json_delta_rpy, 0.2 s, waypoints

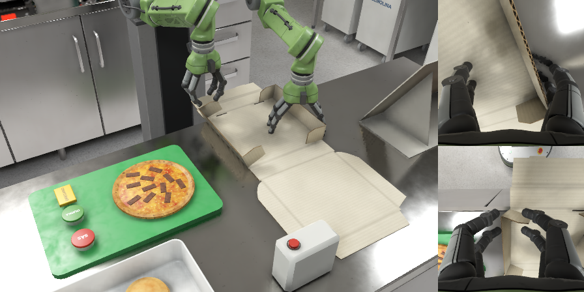R 425 -128 82, 0 0 -100, 0 100 0, 37, tips 19 -26 146, 18 26 147, -18 27 147, -18 -27 147. L 601 76 16, 1 1 -100, 48 88 1, 126, tips 18 74 146, 18 -74 147, -18 -74 146, -18 74 147. Base. Camera 1381 -633 780, -67 39 -63, 50 87 0

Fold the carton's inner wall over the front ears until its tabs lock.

{"right": {"position": {"x": -14.1, "y": 2.0, "z": 1.5}, "rotation": {"roll": 0.0, "pitch": 0.1, "yaw": 8.5}, "grip": 0.49, "thumb": {"thumb_x": 0.0, "thumb_y": -14.0, "thumb_z": 0.0}, "index": {"index_x": 0.0, "index_y": 13.9, "index_z": 0.0}, "middle": {"middle_x": 0.0, "middle_y": 13.4, "middle_z": 0.0}, "ring": {"ring_x": 0.0, "ring_y": -13.4, "ring_z": 0.0}}, "left": {"position": {"x": -0.8, "y": 0.5, "z": -5.2}, "rotation": {"roll": 1.3, "pitch": -0.5, "yaw": 0.3}, "grip": 0.93, "index": {"index_x": 0.0, "index_y": 4.6, "index_z": 1.8}, "middle": {"middle_x": 0.0, "middle_y": 3.6, "middle_z": 1.9}, "ring": {"ring_x": 0.0, "ring_y": -1.6, "ring_z": 0.7}}, "base": {"forward": -0.1, "left": 0.0, "turn_left": 0.0}}
